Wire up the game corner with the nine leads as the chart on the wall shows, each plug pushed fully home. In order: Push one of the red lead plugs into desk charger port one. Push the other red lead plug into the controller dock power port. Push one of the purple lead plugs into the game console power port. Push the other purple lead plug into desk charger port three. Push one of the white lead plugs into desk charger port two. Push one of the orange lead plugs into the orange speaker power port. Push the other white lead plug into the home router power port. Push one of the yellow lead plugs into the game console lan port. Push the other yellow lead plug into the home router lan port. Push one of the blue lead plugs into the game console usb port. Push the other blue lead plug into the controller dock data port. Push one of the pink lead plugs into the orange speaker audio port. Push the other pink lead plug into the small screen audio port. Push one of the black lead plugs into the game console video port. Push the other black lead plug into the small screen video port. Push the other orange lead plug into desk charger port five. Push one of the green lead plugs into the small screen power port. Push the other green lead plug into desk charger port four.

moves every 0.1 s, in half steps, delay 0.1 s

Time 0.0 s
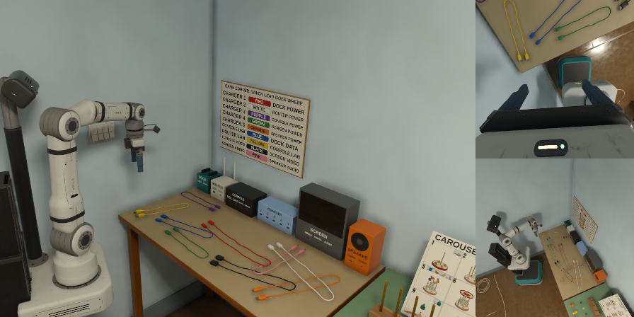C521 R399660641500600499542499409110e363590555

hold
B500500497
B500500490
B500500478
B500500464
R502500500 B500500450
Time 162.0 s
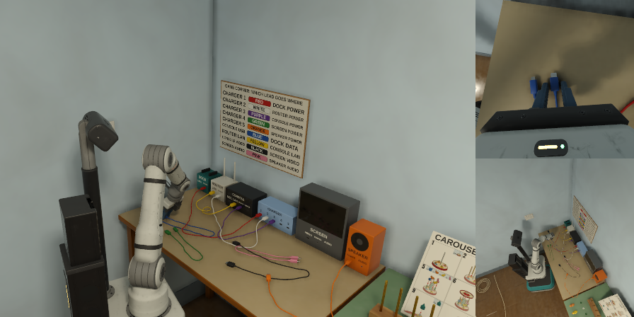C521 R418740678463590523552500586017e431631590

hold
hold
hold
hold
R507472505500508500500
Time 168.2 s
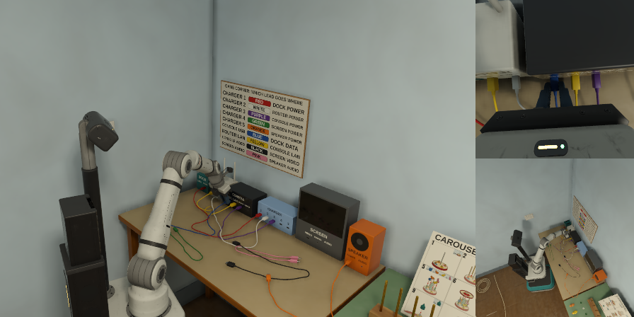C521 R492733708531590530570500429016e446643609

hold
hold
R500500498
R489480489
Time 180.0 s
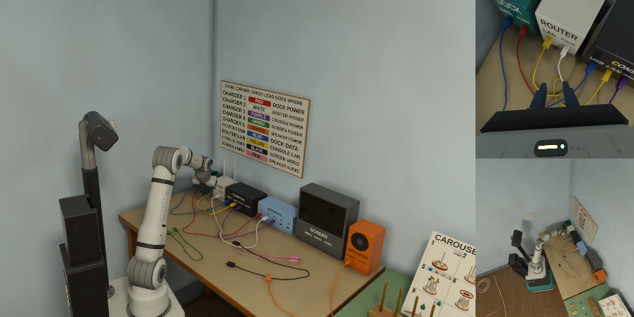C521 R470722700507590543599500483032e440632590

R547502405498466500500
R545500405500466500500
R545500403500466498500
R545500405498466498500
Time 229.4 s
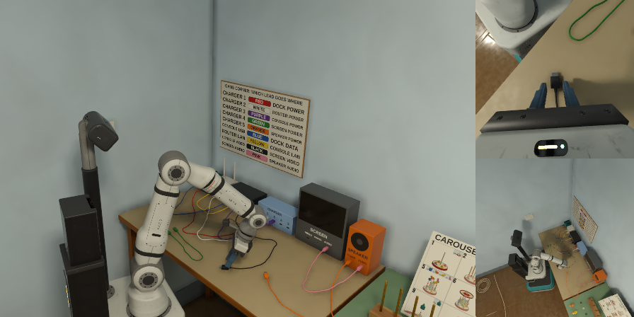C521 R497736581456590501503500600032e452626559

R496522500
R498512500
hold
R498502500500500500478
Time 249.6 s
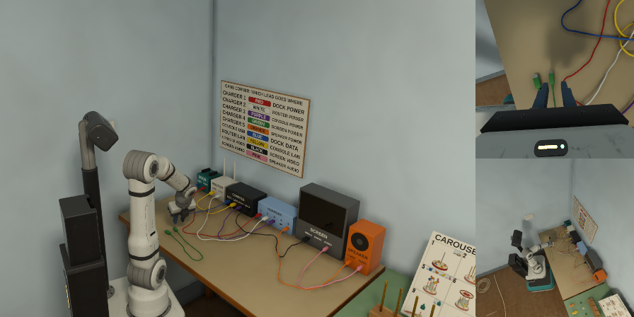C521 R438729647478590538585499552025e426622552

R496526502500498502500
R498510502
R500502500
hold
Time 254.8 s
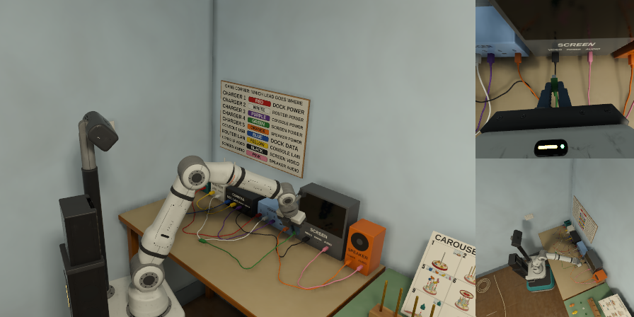C521 R571718612530590532573500431013e472635565

R552562500500506498500
R540562507
R531548512
R526530517
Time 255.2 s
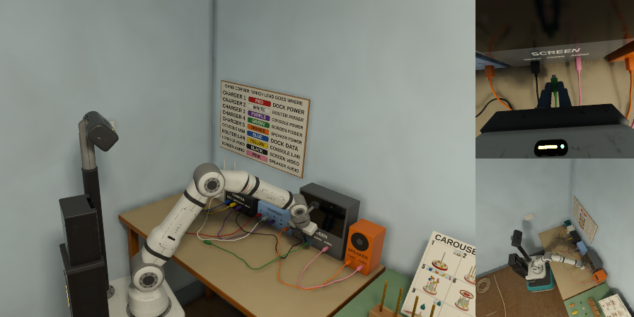C521 R582731612531590531570500429013e482642568

R515514512
R507506507
hold
hold
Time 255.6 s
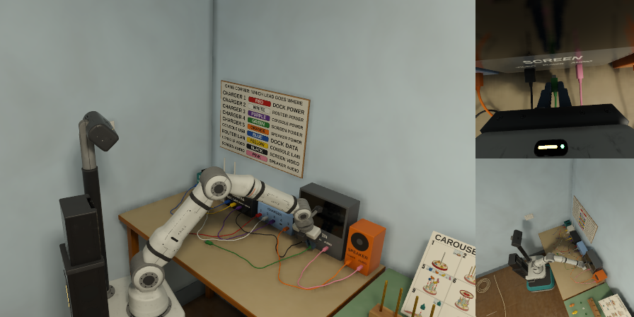C521 R585734614531590531570500429013e485644569

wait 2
R502498500
R506496503
R507496505
R507498507
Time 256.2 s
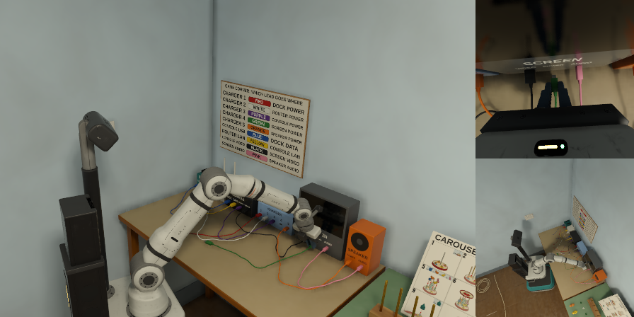C521 R586733615531590531570500429013e485644570

R507498507
R507500507
R509500507
R509498509
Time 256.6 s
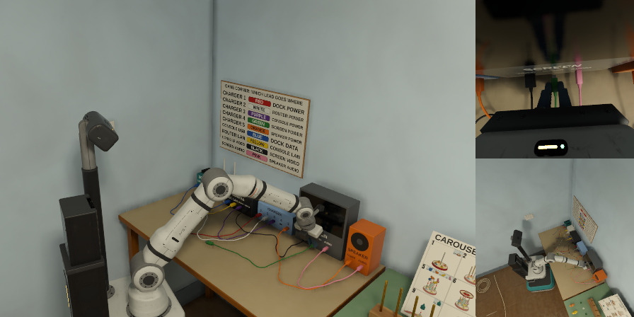C521 R587733616531590531570500429013e487645570

R507498509
R507498509
R511498509
R513498514
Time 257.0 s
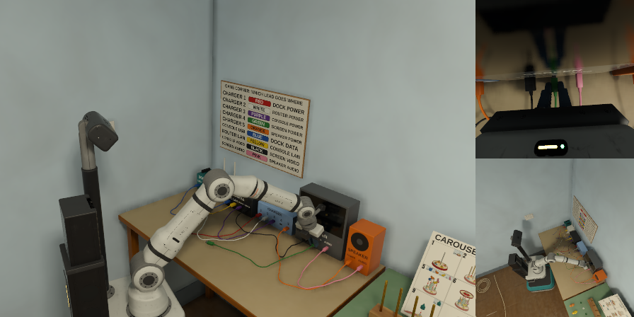C521 R588733617530590530570500429013e488647571

R513498514
R514498516
R513498514
hold
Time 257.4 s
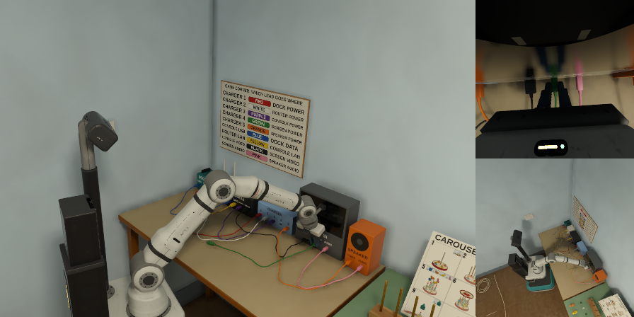C521 R589733618530591529570500429013e489648572

hold
R509500509
R505500507
R502500502
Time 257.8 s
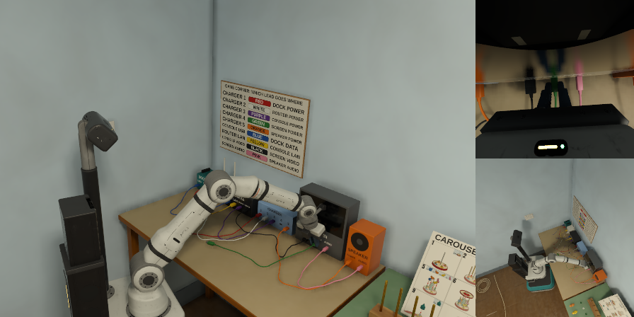C521 R589733618530591530570500429013e488647572

R498498498
R496498498
hold
hold
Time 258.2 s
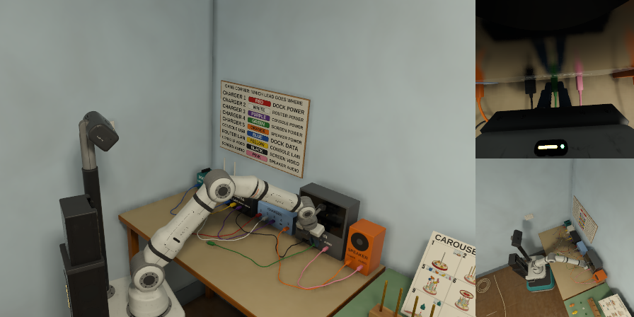C521 R589733618531590531570500429013e488646571

R498498500
hold
hold
hold
R500498500
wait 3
R500498500500500500510
R500498500500500500509
R498500500
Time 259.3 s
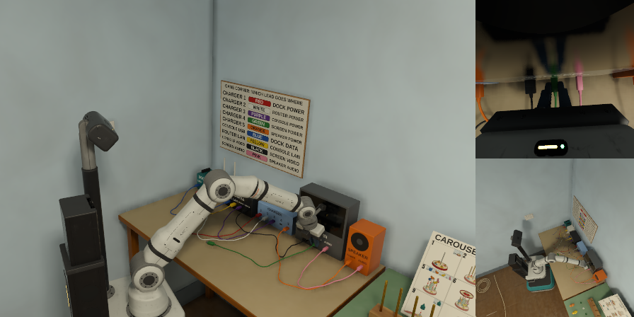C521 R589733618531590530570500429020e488647571

hold
R496494498
R485472488
R468450478500494500506
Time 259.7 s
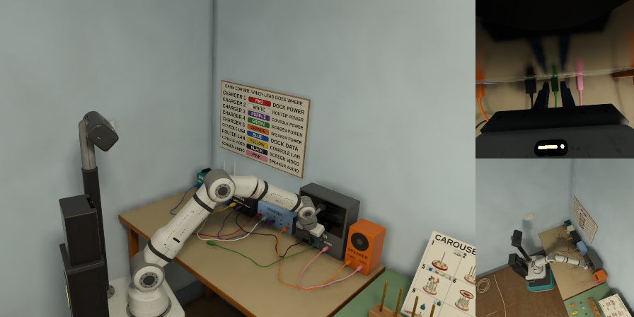C521 R589732617531590530570500429022e486645571

R440446483500480500500
R414462492500464500500
R397480504500452500500
R390492510500444500500
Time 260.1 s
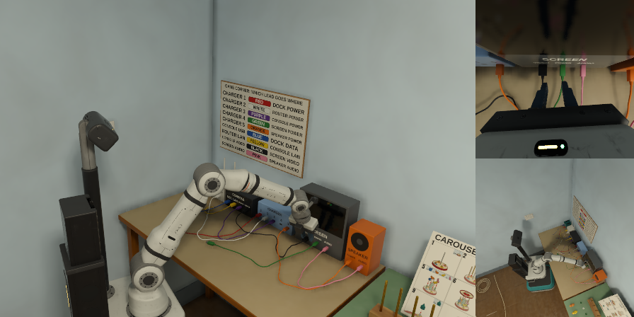C521 R574723615525590536582500443028e474636566

R386500515500440500500
R384502515500438502500
R382500515500438502500
R384500513500440502500
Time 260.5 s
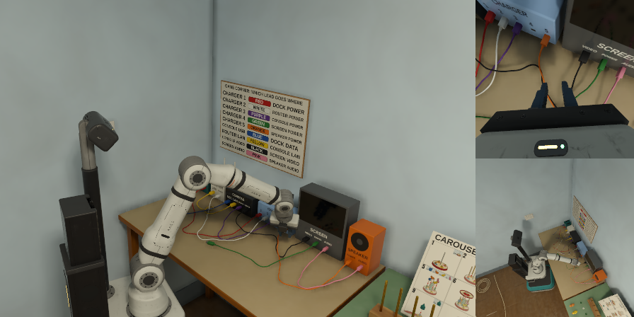C521 R550722617508590543598500482028e463631564

R384500511500440500500
R384500511500438500500
R382500511500438500500
R382500511500438502500
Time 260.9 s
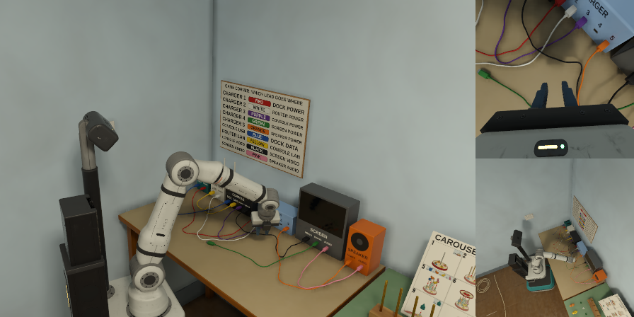C521 R526722620490590542597499526028e453627562

R384500509498438502500
R384502509498438502500
R384502507500440502500
R386504507500440502500
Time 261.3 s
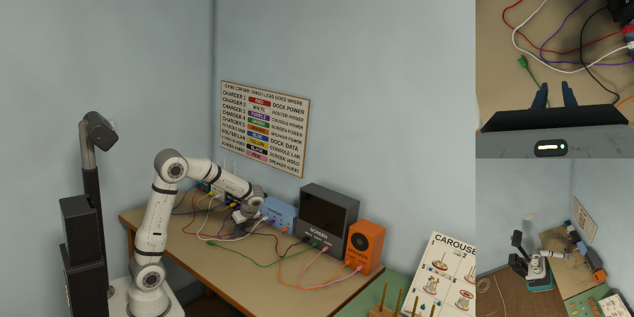C521 R502722621472590533576500565028e445625562

R397520504500444500500
R415536504500454500500
R449546502500472502500
R480544502500488502500
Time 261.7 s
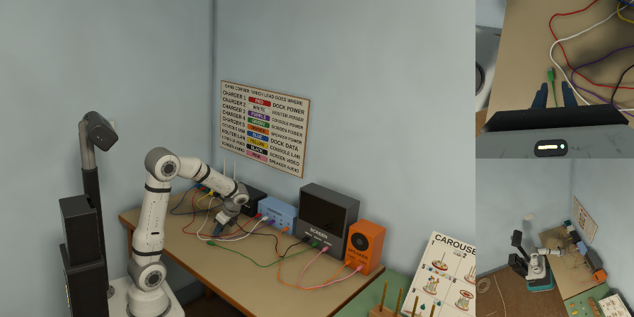C521 R482727622463590521548500588028e441624563

R496530500
R498512500
hold
hold
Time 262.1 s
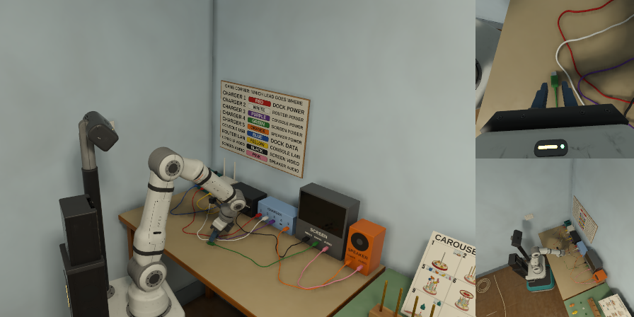C521 R480733622461590520546500589028e443625564

R500502500
R498512500
R496522502500502500500
R494528503
R494528501500502500500
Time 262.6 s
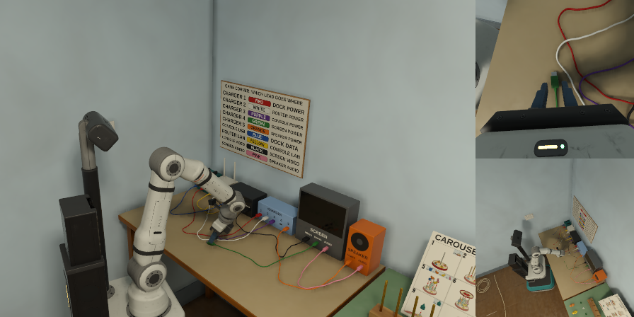C521 R480736623461590520547500588028e445625566

R496522502
R498512502
hold
R498502500500500500480
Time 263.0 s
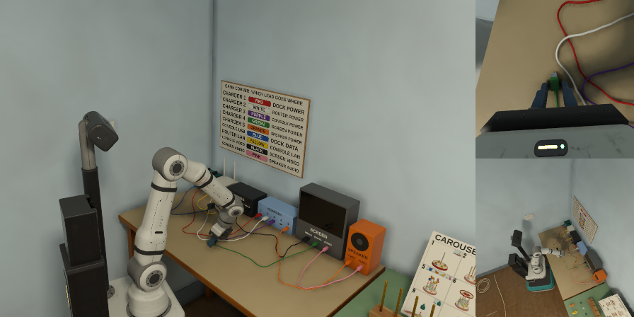C521 R479740623461590521547500588028e446626567

hold
hold
hold
hold
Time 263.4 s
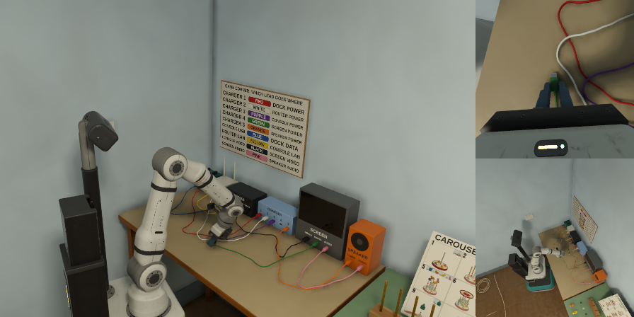C521 R479740623461590520547500588016e446626567

hold
R509470505500508498500
R519436510500518498500
R529408513502528500500
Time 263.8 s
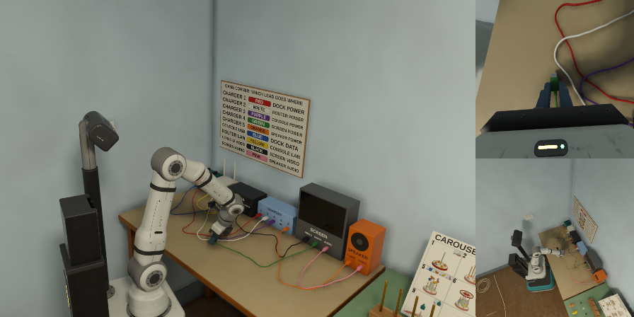C521 R481733624464590523553500585016e443625564

R538402516502536502500
R552414522500550502500
R563434527500560500500
R573458529500566500500
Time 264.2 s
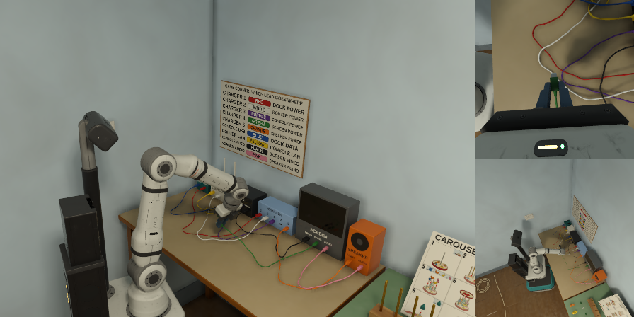C521 R491716628473590534578500562016e438623559

R575478527500568500500
R575496527500568500500
R576506525500566500500
R576510523500566500500
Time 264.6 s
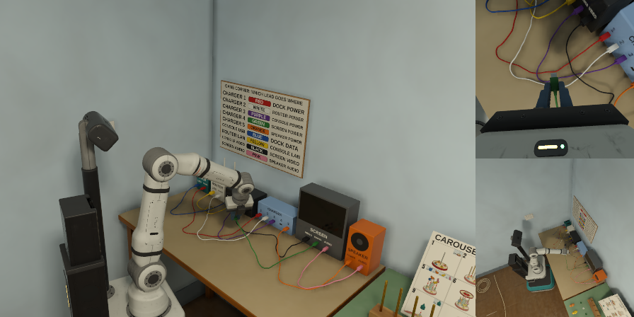C521 R507713634492590543598501518016e440624561

R578510523500568498500
R576510523500568498500
R576512523500566498500
R578516523500566500500
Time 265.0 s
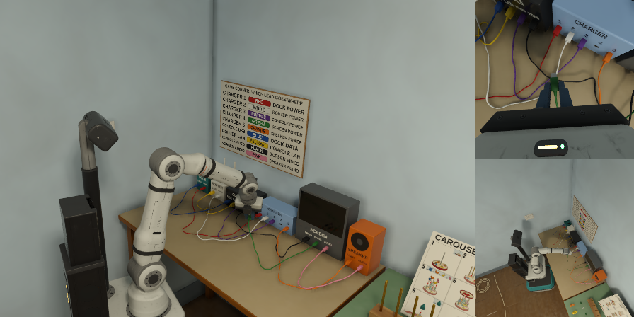C521 R523716639513590541595500469016e446625565

R580522523500566500500
R578534523500560498500
R571546526500548498500
R558558525500528500500
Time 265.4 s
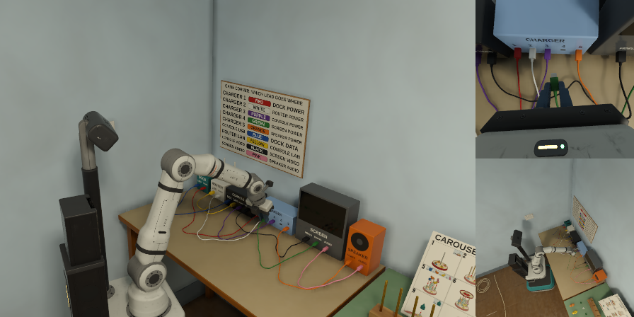C521 R540723644529590532573500432016e455629573

R544562523500512500500
R534548522
R528528523
R518512516
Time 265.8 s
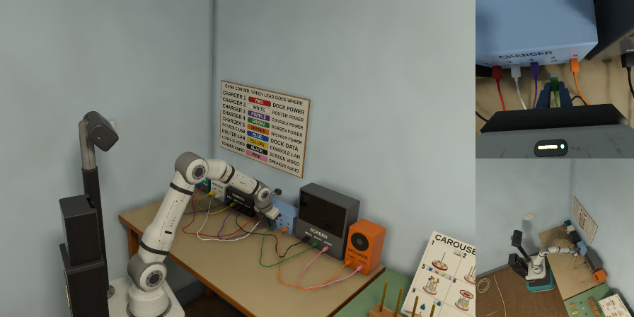C521 R548733649531590530570500428016e464635580

R507506507
hold
hold
hold
hold
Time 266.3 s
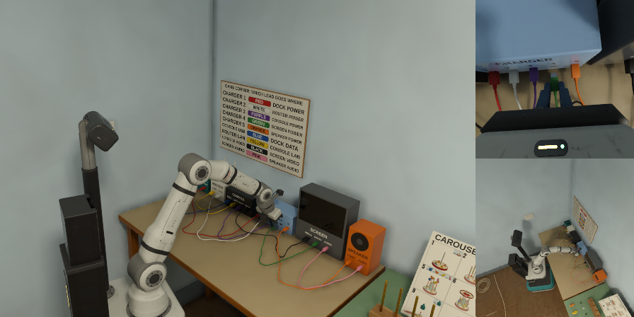C521 R549733650531590530570500428016e465636581

R502498500
R506496503
R507496505
R509498507
R509498507
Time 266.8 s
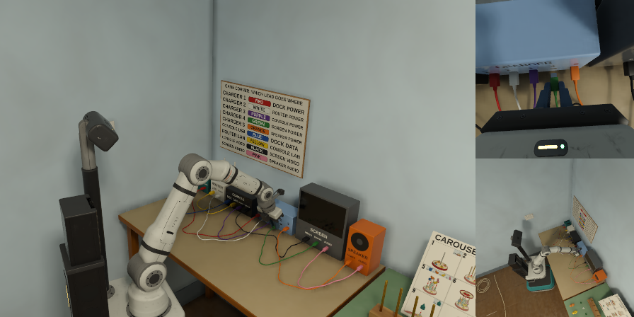C521 R550733651531590530570500428016e466636582

R507500507
R507500507
R507500509
R509500509
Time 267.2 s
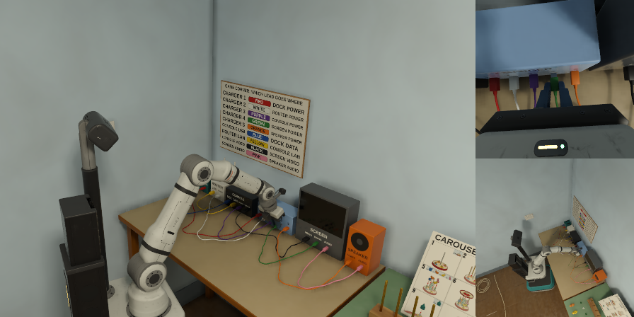C521 R552733652531590530570500428016e468637583

R509498509
R511500509
R513500512
R515500514
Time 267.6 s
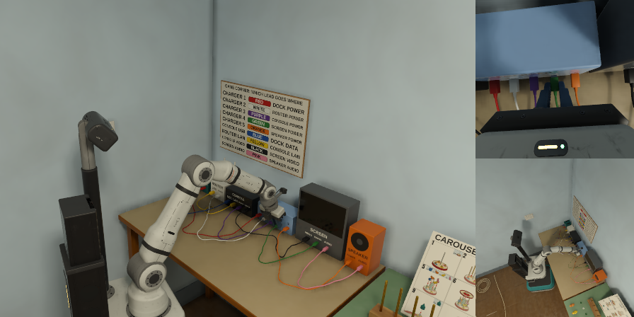C521 R552733653530591530570500428016e469638584

R516500516
R513500514
hold
hold
